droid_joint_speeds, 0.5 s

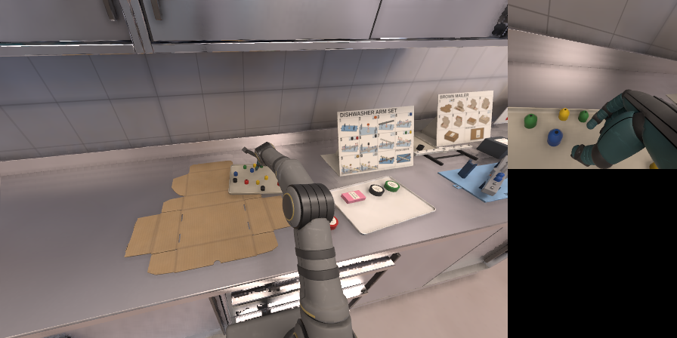R joints 7 42 10 66 -31 33 71, 704 -22 46, 30 29 -91, 71 -71 0, 16, tips 13 20 105, 13 59 105, 5 37 62. Torso joints 463. Base. Camera 25 141 565, 78 -16 -61, -20 -98 0

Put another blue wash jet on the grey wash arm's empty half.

[0.02, 0.02, 0.02, -0.03, 0.02, 0.02, -0.03, 0.80, 0.000, 0.000, 0.000, 0.000, 0.000, 0.000, 0.000, 0.000, 0.000, 0.000, 0.000, 0.000, 0.000]
